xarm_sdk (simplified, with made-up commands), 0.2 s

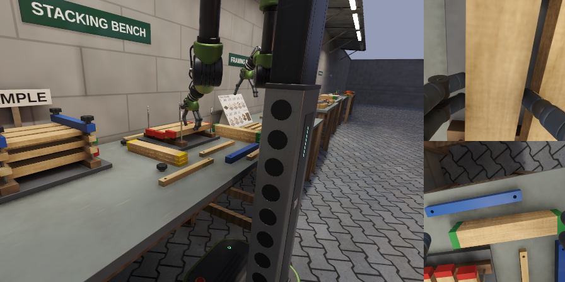R 297 -477 262, 0 0 -100, -100 9 0, 126, tips 0 -75 146, 12 74 147, -12 74 147. L 424 -114 94, -1 -1 -100, 100 -3 0, 49, tips 0 33 145, 12 -33 147, -12 -33 146. Base. Camera -322 788 354, 54 -80 -28, -82 -57 4
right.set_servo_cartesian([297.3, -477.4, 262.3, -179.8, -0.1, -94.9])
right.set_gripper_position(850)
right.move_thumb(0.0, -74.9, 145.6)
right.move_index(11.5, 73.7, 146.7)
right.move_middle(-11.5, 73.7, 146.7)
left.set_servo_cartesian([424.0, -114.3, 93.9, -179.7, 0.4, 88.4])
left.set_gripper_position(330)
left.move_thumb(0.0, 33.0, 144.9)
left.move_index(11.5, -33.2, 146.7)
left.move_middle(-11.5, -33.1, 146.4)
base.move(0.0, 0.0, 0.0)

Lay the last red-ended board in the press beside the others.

right.set_servo_cartesian([297.2, -477.4, 262.3, -179.8, -0.1, -94.9])
right.move_index(11.5, 73.6, 146.8)
right.move_middle(-11.5, 73.6, 146.8)
left.set_servo_cartesian([425.1, -113.9, 86.2, -179.0, 0.2, 87.9])
left.set_gripper_position(232)
left.move_thumb(0.0, 10.8, 138.5)
left.move_index(11.5, -15.1, 142.6)
left.move_middle(-11.5, -14.9, 142.4)
base.move(0.1, 0.0, 0.0)
